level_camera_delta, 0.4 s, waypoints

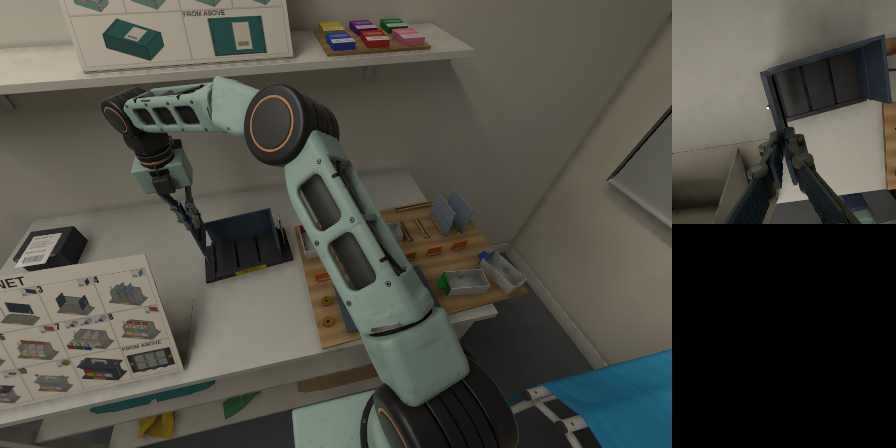R -358 520 490, 0 100 -1, 95 0 32, 5. Base. Head -12 47. Camera 739, 0 73 68, 100 0 0

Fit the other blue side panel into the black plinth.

R501578500500500501495 B500500500
